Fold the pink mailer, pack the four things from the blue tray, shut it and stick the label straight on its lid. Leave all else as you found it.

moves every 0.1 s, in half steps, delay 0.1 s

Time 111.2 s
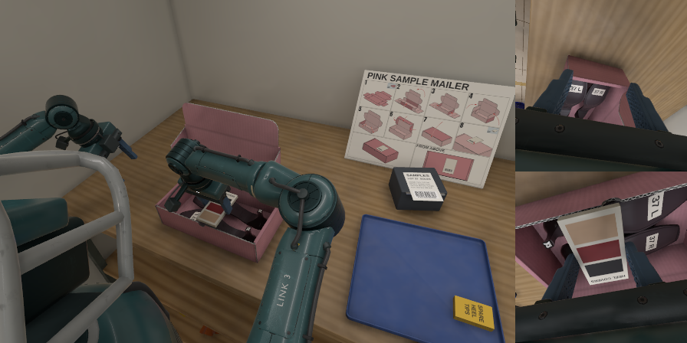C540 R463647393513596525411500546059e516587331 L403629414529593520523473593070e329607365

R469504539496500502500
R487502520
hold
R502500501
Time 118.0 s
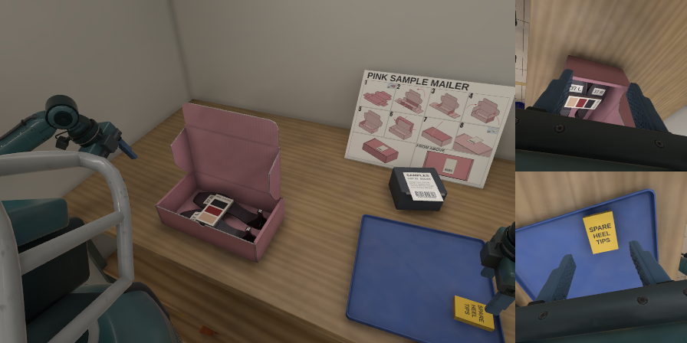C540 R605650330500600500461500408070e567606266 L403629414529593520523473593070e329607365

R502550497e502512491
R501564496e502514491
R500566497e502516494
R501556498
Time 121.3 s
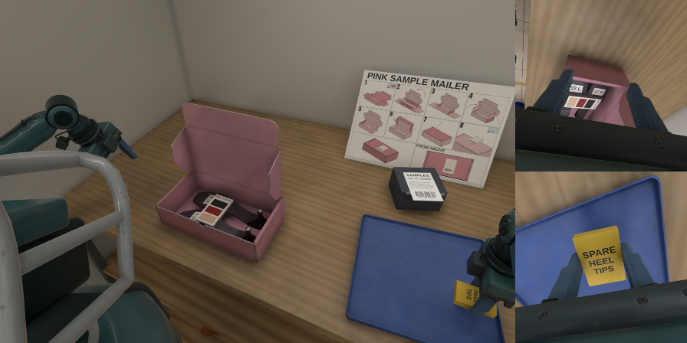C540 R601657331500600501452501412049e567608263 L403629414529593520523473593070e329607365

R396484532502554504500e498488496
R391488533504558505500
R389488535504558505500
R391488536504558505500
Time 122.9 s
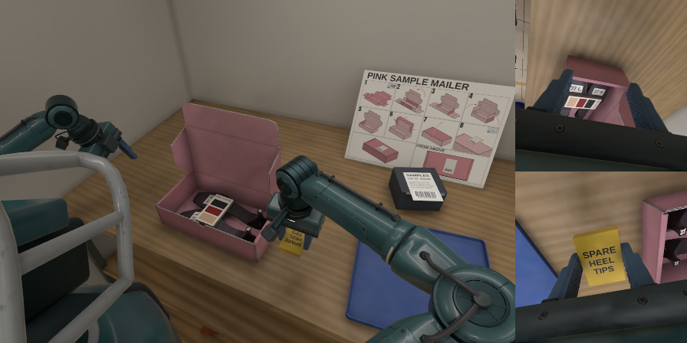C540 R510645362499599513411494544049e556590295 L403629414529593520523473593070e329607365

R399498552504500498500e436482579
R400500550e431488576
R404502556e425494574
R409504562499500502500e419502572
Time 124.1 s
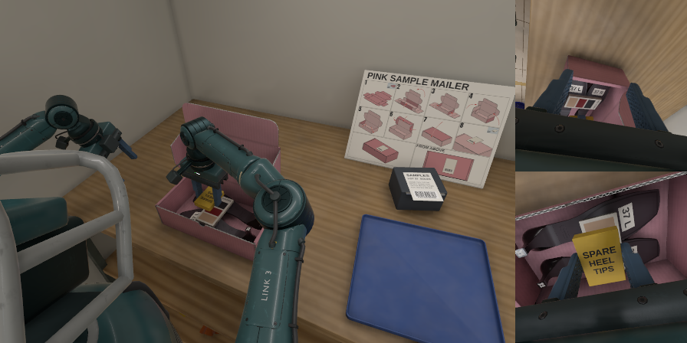C540 R457648400495600503411494546049e505595337 L403629414529593520523473593070e329607365

hold
hold
hold
hold
R506510509
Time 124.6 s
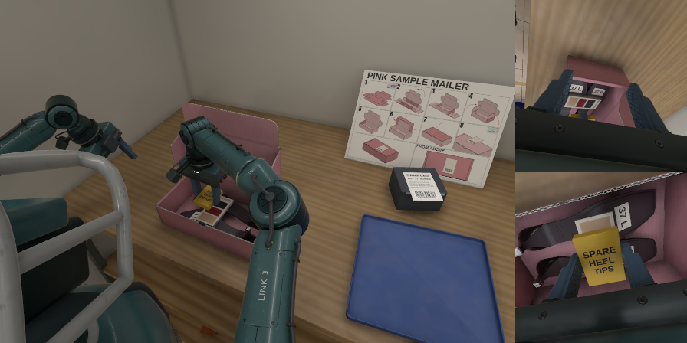C540 R457648400494600503411493545049e504595338 L403629414529593520523473593070e329607365

R510522517
R509538522
R508550519
R504550511
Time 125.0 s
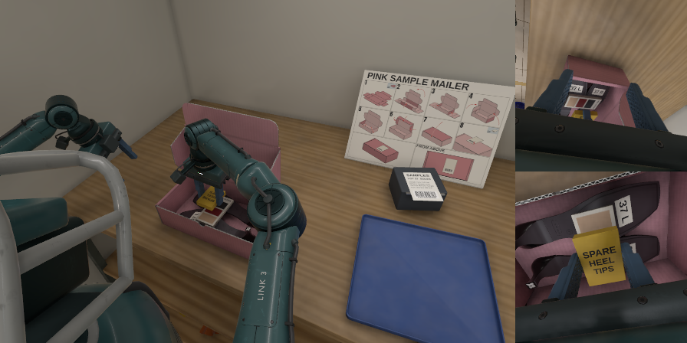C540 R458652403494600503411493545049e503599339 L403629414529593520523473593070e329607365

R502540504
R500524500
R500512500
hold
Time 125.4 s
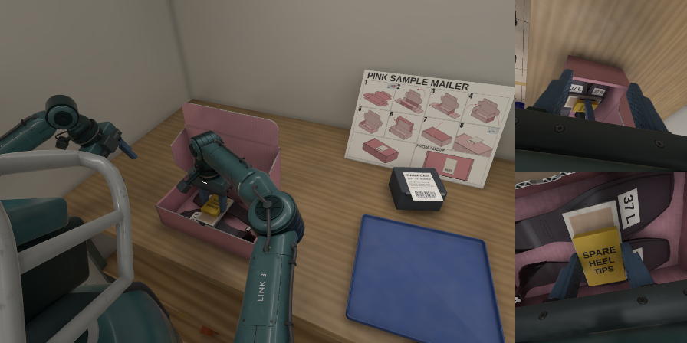C540 R459661405494600503411493545049e503604340 L403629414529593520523473593070e329607365

R500502500
hold
hold
hold
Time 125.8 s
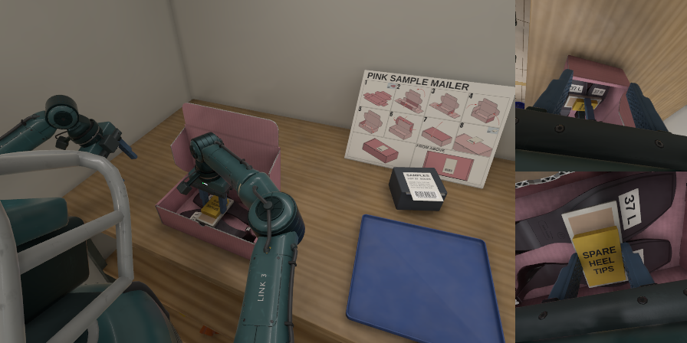C540 R459662405494600503411493545049e503604340 L403629414529593520523473593070e329607365

R500500500500500500515 L514488495504500501500
R500498500 L530476490506500502500
R500488500e497488498 L552460484513502502500
R500474500e495480496 L568450479518504503500e535458526
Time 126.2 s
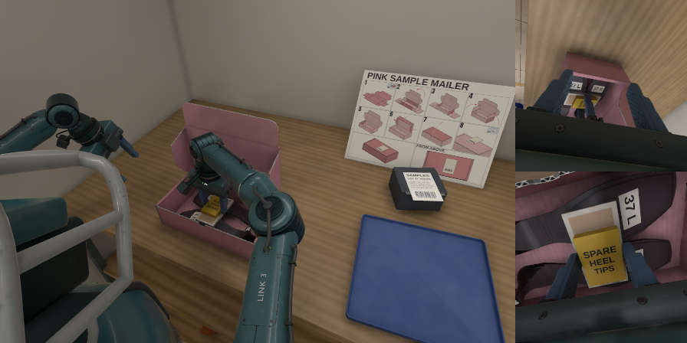C540 R459662405494600503411493545058e503604340 L406627413529593523523470593070e330605366

R498458493501500498500 L581440475520506503500e546446529
R496444485505502496500 L586436474522506501500e554440528
R499446467512502494500 L589436474522506501500
R509454447515502494500 L586436474523506502500
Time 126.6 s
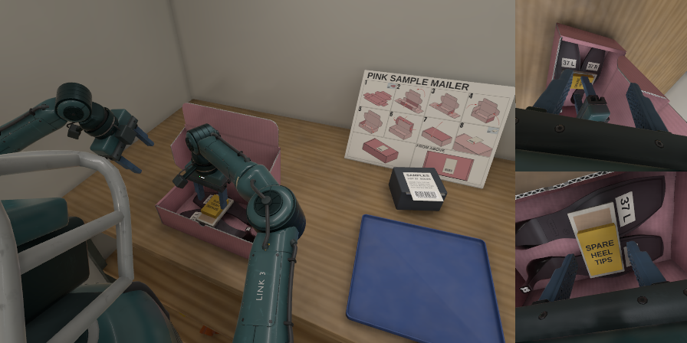C540 R459653403495600505411493546064e504598338 L423614408528589535527457586070e340594372

R528464429516500492500 L586436474523506502500
R544472421516500492500 L586436474522506501500
R555478426516492495500e586458442 L585438476522506501500e576438502
R561482435515480496507e584470438 L578442478520506503500e571440495
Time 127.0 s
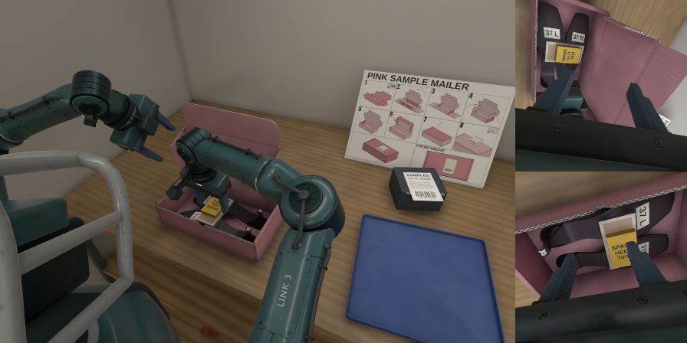C540 R462646392500599516411493545064e519587330 L439602403528584547531446578070e356582377

R561488448515464496500e587490437 L559458481514504501500
R560492460517450498509e585506436 L538472489510502500500
R558496469517442498500 L518486496
R559496471518440499506
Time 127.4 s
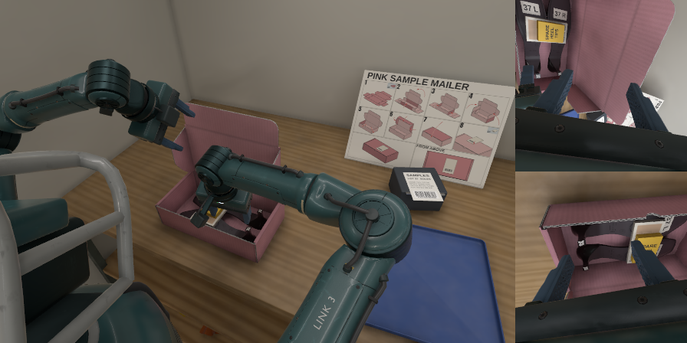C540 R477642378497595530403491521075e538583315 L455591398529577557534436569070e368572375

R557496470518438499500
R556496472520438497505
R553498479518438499500
R546504489517438500506e544546438
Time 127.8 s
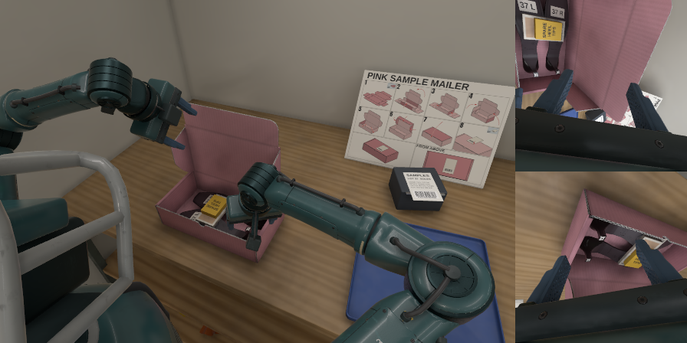C540 R489641371483590540404493474086e555592299 L455590398529577557534436568070e369571375

R537512510515436504500e527548467
R529518529512436504508e514548495
R520524540511438506500e502544517
R516524542511442506500
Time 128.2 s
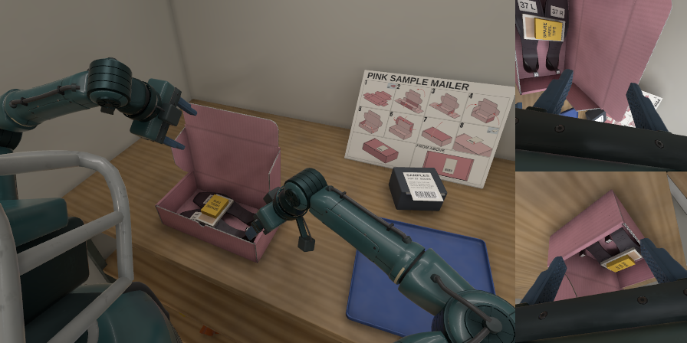C540 R498643373463585537426497433100e562603291 L455590398529577557534436568070e369571375

R513518532508456503500
R509512522506472502500
R503506510504486501500
hold
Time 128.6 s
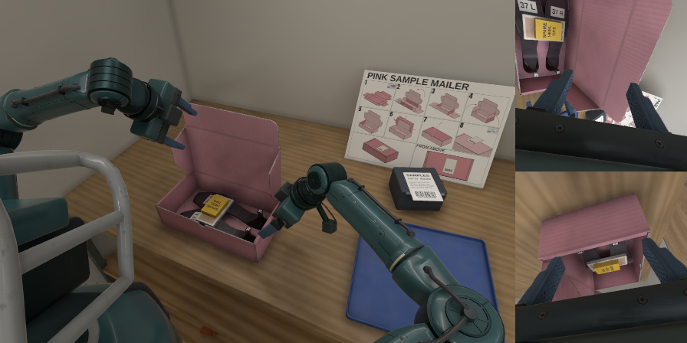C540 R501647380449582527452499412100e560610297 L455590398529577557534436569070e369571375

hold
R498508503
R492518507
R491528508
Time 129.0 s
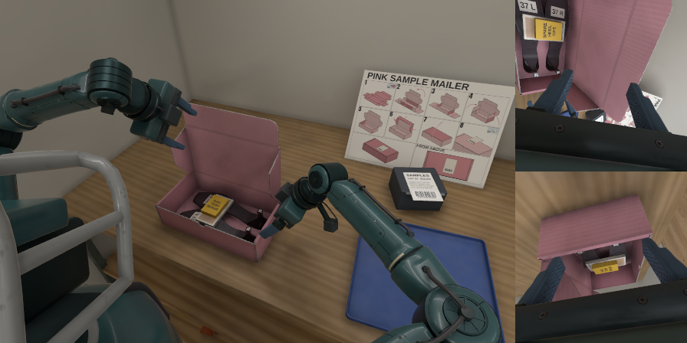C540 R501647380449582527454500411100e560610297 L455590398529577557534436569070e369571375

R492532507
R495528504
R499522502
R501520498
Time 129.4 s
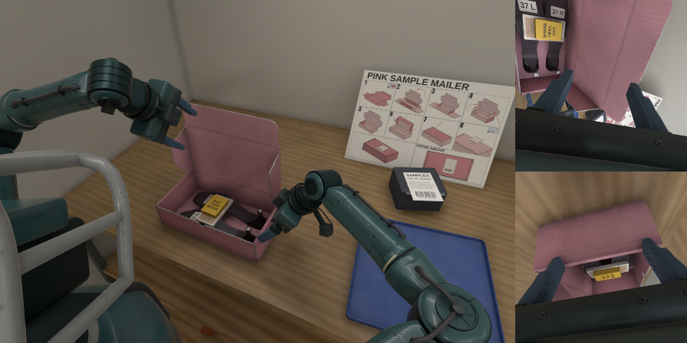C540 R499653382449581527454500411100e559613299 L455590398529577557534436569070e369571375

R501524498
hold
hold
L514494515503500500500
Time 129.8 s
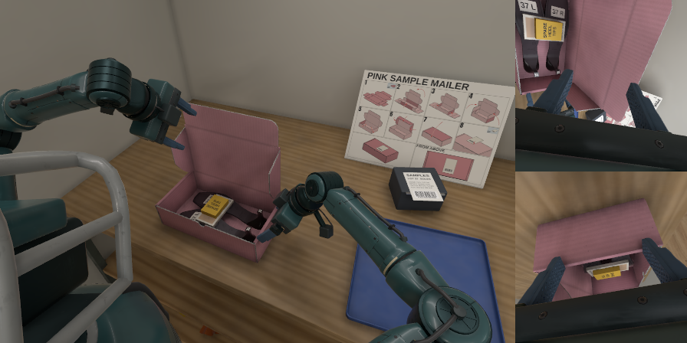C540 R499653382447580528454500411100e560614299 L455590397529577557534436568070e369571375

L529486529504500498500
L548478546505500496500
L565470561508500496500
L577466570511500496500e569488501
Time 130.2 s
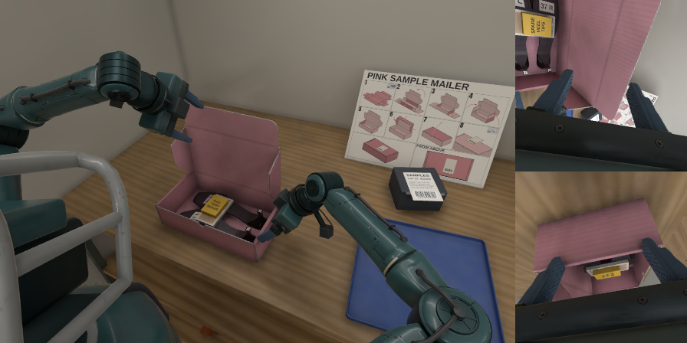C540 R499653382447580528454500411100e560614299 L461587403530575559533434567070e374571376

L581466575512500494500e573490499
L578472580512500494500e574498500
L572486581512500494500e569508504
L558506576512500494500e551516508
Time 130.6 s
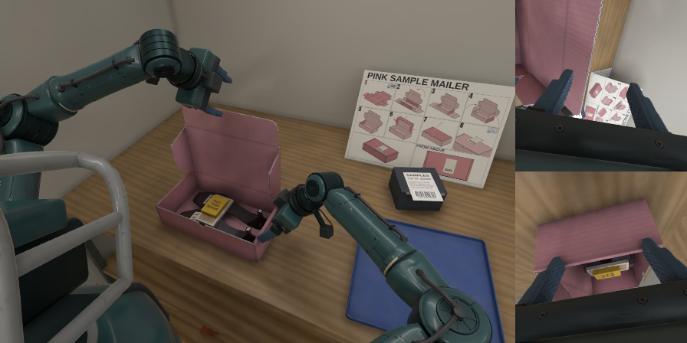C540 R499653382447580528454500411100e560614299 L477580418532569564531428562070e390569377

L541524563509500494500
L521532538509502494500
L506534512511502496500
L494524488513500492500
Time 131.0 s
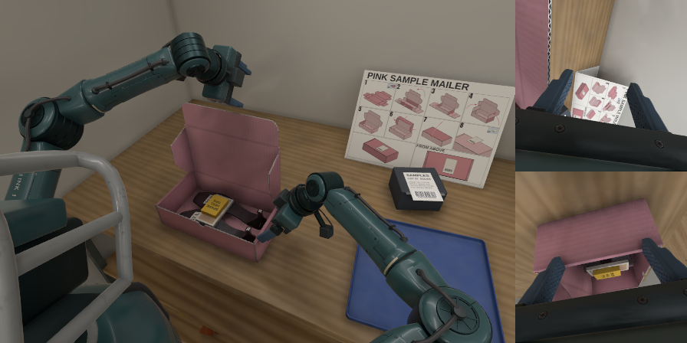C540 R499653382447580528454500411100e560614299 L486584430535563569528423557070e397573379

L486512472514500491500
L482500464520500490500
L480500463524500488500
L481498466531500485500e458494493
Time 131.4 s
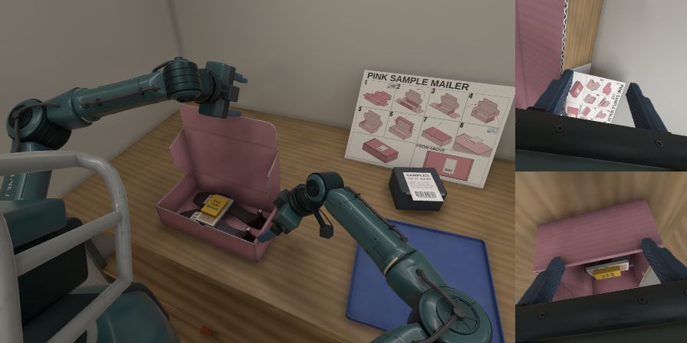C540 R499653382447580528454500411100e560614299 L484586425539552576523414546069e389574380

L484496471535500483500e465496494
L489498482531500485500e477500498
L494500491522500487500
L498506499513500492500
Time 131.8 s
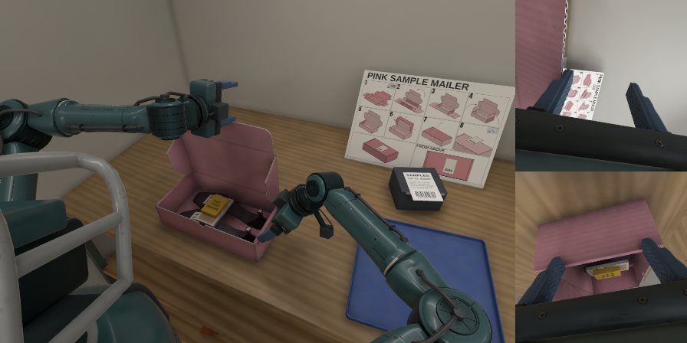C540 R499653382447580528454500411100e560614299 L480584418544526586512404524069e382573379

L500514503507500498500
L500524503
L499532502500498500500
L495540496
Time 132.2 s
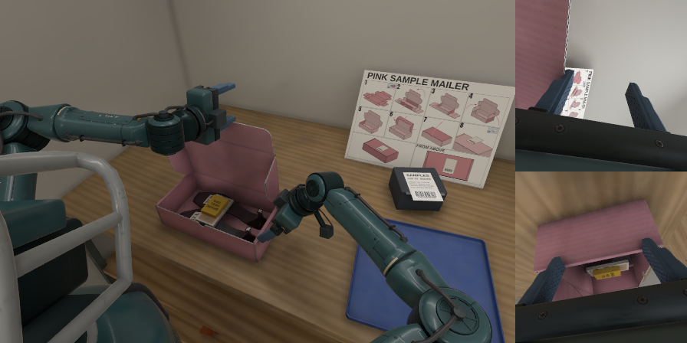C540 R499653382447580528454500411100e560614299 L479584417545517588507401515067e381574380

R500524500496498495500 L493546490
L492552487495500504500
L491558488
L493564490
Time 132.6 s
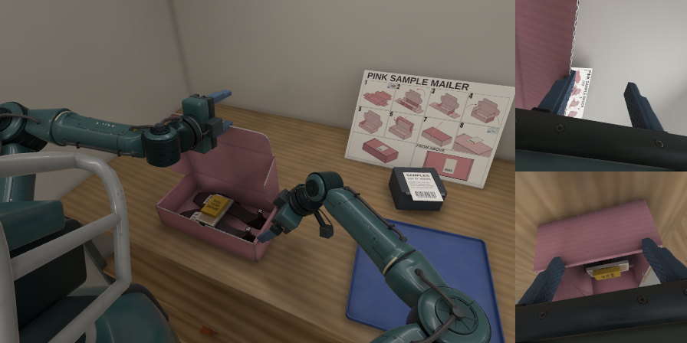C540 R499653382448581527454500411100e559614299 L477586412545514588506401512063e380575380

L493562492
L492542491
L492536491
L495530496e502500501
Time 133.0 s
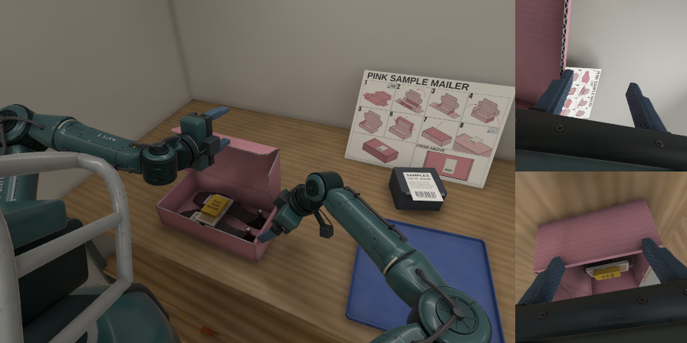C540 R499654382448581527454500411100e560614299 L475595409545516588507401515069e379577381

L497522500
L499516502
hold
hold
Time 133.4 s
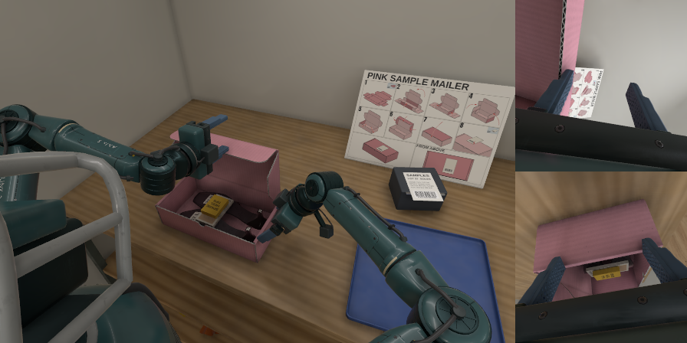C540 R499654382448581527454500411100e560614299 L474598407545516588506401515069e379577381

hold
L498518503490498507500
L497528498479498512500
L493542492466498519500
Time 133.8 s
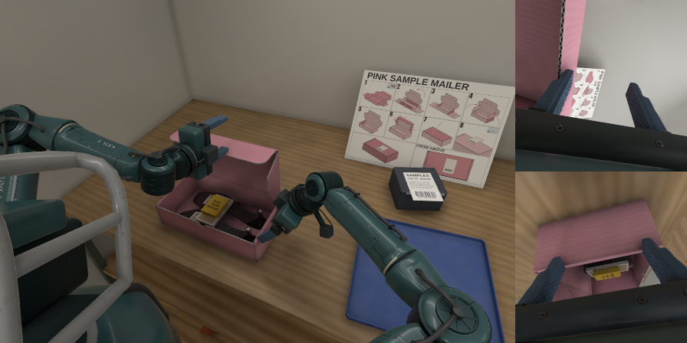C540 R499654382448581527454500411100e560614299 L474599407545517588507401516069e379577381

L491554488454500525500
L490560487445500531500
R500522500 L488562486439498532497
L488562483442498531500
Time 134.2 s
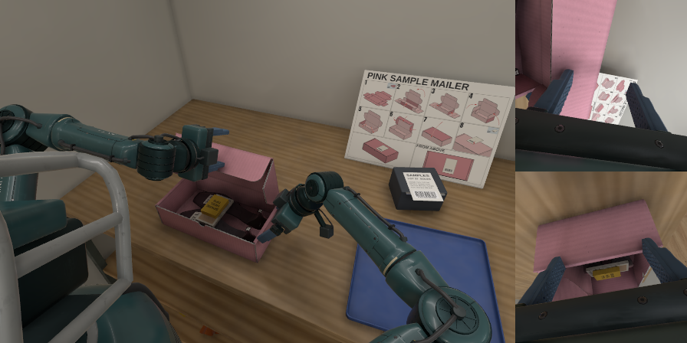C540 R499654382448581527454500411100e560614299 L473608403539551576523414546069e379577381

L488562483447500528490e517510508
L486558482459500522500
L486556479474500515496
L485554476486500509500
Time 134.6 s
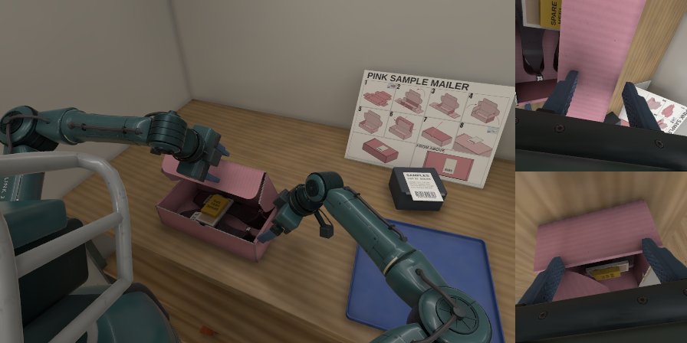C540 R499654382448581527454500411100e560614299 L470620398526582551536442573058e382579383

L487554478491500506500
L488552483
L491548488
L493546492
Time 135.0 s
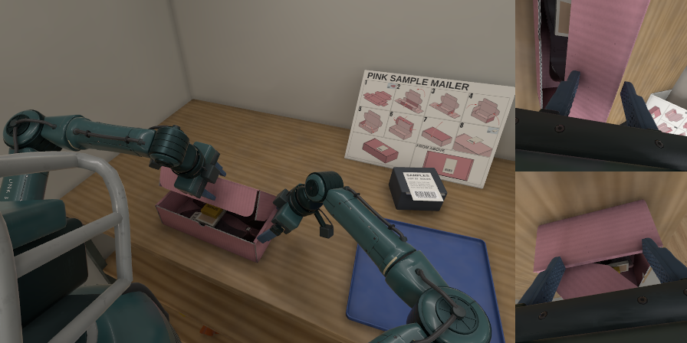C540 R499654382448581527454500411100e560614299 L467629393523586545539450577054e381582384

L496544495
L497542498
L497542498499500502500e502508504
L497542498496500502500
